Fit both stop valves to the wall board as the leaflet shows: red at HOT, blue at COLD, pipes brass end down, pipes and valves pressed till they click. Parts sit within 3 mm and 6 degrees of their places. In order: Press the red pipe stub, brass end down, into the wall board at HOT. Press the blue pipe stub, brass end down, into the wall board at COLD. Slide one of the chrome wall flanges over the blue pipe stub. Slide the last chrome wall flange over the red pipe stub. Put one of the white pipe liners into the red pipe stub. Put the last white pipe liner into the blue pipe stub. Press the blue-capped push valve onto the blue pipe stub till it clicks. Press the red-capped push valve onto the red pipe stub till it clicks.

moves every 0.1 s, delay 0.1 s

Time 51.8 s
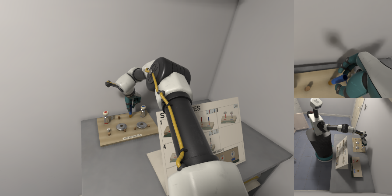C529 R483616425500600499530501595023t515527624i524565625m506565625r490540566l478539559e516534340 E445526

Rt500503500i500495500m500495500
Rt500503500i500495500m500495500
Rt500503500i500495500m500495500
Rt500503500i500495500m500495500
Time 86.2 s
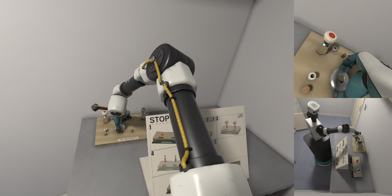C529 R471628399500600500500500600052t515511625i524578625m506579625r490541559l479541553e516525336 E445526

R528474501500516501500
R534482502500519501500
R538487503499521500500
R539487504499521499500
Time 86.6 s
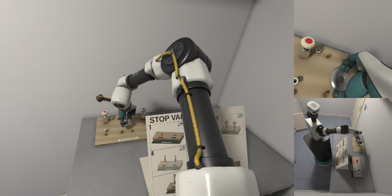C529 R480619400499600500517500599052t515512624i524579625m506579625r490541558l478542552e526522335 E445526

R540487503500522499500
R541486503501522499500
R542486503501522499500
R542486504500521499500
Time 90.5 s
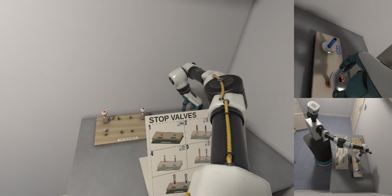C529 R567608407500600500597500475052t515512625i524579626m505579625r490542557l478542552e557543336 E445526

R500511497
R500516497
R500518497
R500520497
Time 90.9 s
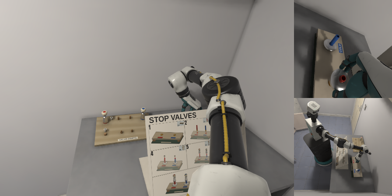C529 R566613407500600500597500475052t515512625i524579626m505579626r490542557l478542552e556544336 E445526

R500518497
R500514497
R500509497
R500505497
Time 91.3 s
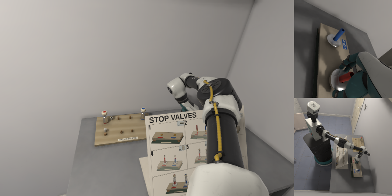C529 R567621407500600500597500475052t515512625i524579626m505579626r490542557l478542552e554547338 E445526

R500503497
hold
hold
hold
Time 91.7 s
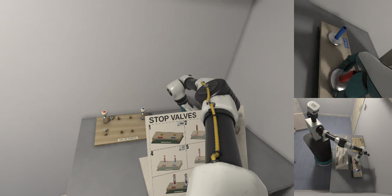C529 R567622407500600500597500475052t515512625i524579626m505579626r490542557l478542552e553547338 E445526

Rt500504500i500498500m500498500
R500498496t501500500i500500501m500500501
Rt500498500i500502500m500502500
R500497497t500496500i500504500m500504500
R500489497t499493499i500509499m500509499r500500502l500500502
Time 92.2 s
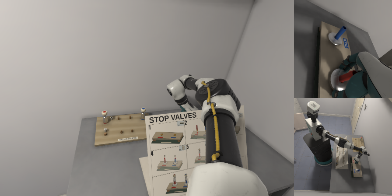C529 R567622407500600500597500475054t516510625i524580626m505580626r490542557l478542552e554547338 E445526

R500479497t499495499i499509499l500498503
R500468496t500498500i499504500m501504500r500498506l500499502
R501462496r500500504l501498503
R501461496t500501500i500499500r500500504l501499503
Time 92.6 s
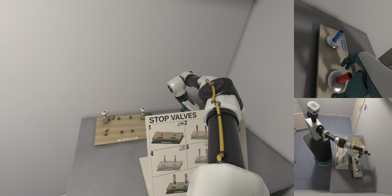C529 R567616407500600500597500475069t515505624i524589625m506589625r490541560l478540555e556545337 E445526

R500465497m500499500r500500502l501499503
R500477497r500500502
Rr500500502l500500502
Rr500499501
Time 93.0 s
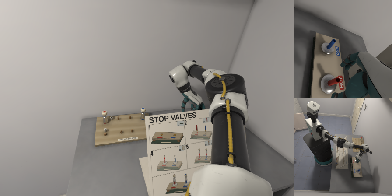C529 R566604407500600500597500475067t515506624i524588625m506588625r490541564l479539558e557542335 E445526

Rr500499501
hold
R494496494501504500500t500512500i500488500m500488500
R484494489501511500500
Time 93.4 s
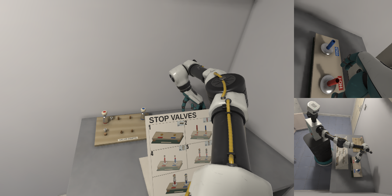C529 R567604407500600500597500475067t515506624i524588625m506588625r490540566l478539559e557542335 E445526

R473493486501517499500t500511500i500489500m500488500
R467495485501520500500t500510500i500488500m500487500
R463498485501522500500t500509500i500489500m500493500
R462501485502522501500t500509500i500494500m500494500
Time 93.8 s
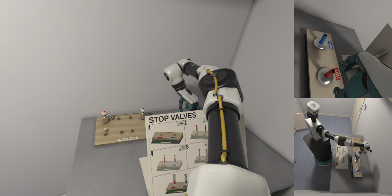C529 R558602403501600501590500457037t515520624i524573626m506572626r490540566l478539560e552539337 E445526

R462503486502521502500t500503500i500497500
R462505487503521503500t500499500
R463506487502521503500t500504499i500497499m500496499r500500499l500500499
R463506487502522502500t500502500i500500499m500499500r500501500l501500500
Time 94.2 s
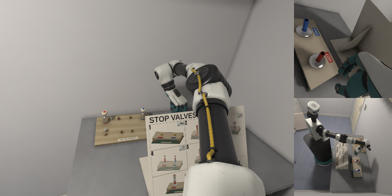C529 R543604399500600504574503433024t515526625i524565626m506566626r490540566l478539560e544538339 E445526

R463504487502522502500i500501500r500500501
R463503487502522502500r500500501
R464502487501521503500m500501500
R465502487500521503500
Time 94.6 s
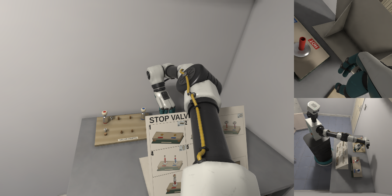C529 R529607395500600507552506415022t515528624i524566625m506565626r490540566l479539559e538538340 E445526

R466502488500522502500
R466501488500522502500
R465501490500522502500
R466500491500522502500
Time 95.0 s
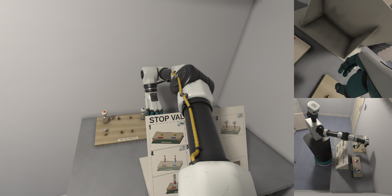C529 R516608391500600507526507404022t515528624i524566625m506565626r490540566l479539559e533539341 E445526

R466501492500522501500
R467500492500521501500
R467501493500521501500
R468501494500521501500
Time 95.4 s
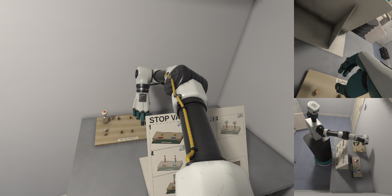C529 R502609388501600506497506400022t515528624i524566625m506565626r490540566l479539559e529540342 E445526

R468502495500522501500
R469503496500522501500
R470504497500522502500
R471504498500521502500
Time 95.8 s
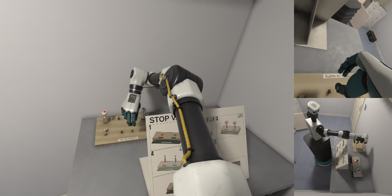C529 R490611387503600505469506405022t515528624i524566625m506565626r490540566l479539559e526540342 E445526

R473505499500521502500
R473505499500522502500
R474505500500522502500
R475505501501522502500
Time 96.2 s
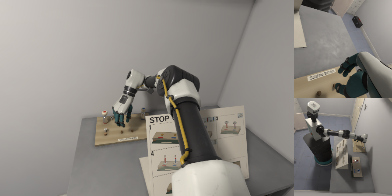C529 R479613387503600504443505418022t515528624i524566625m506566626r490540566l479539559e524540342 E445526

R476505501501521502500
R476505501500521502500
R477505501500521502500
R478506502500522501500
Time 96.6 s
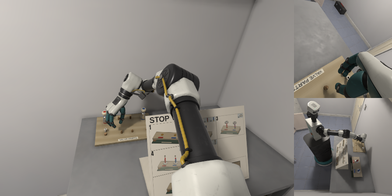C529 R469616388502600503422503437022t515528624i524566625m506566626r490540566l479539559e523539342 E445526

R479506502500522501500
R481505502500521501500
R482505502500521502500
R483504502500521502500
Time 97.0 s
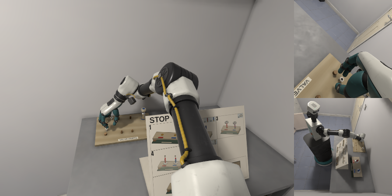C529 R461619389502600502408502462022t515528624i524566625m506566626r490540566l479539559e522538341 E445526

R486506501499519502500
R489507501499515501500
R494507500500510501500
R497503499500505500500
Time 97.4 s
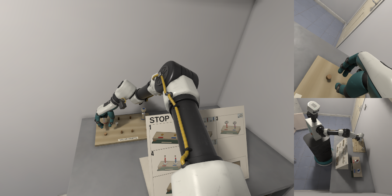C529 R455622390500600500401500486022t515528624i524566625m506566626r490540566l479539559e522537341 E445526

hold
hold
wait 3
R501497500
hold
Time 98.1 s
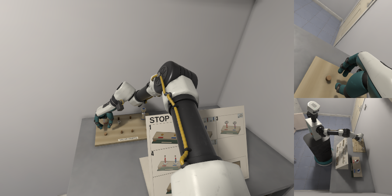C529 R454623391500600500400500491022t515528624i524566625m506566626r490540566l479539559e522537341 E445526

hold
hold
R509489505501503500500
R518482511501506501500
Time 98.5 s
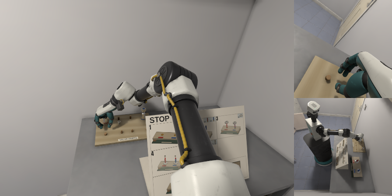C529 R455623391500600500400500491022t515528624i524566625m506566626r490540566l479539559e522537341 E445526

R526480517501512501500
R528487518501517500500
R523495518500520499500
R516502517500521499500
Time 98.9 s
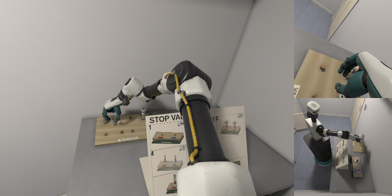C529 R464618398500600501400500508022t515528624i524566625m506566626r490540566l479539560e531536341 E445526

R511506517500521499500
R509508518500520500500
R508509514500516500500
R507509510500511500500
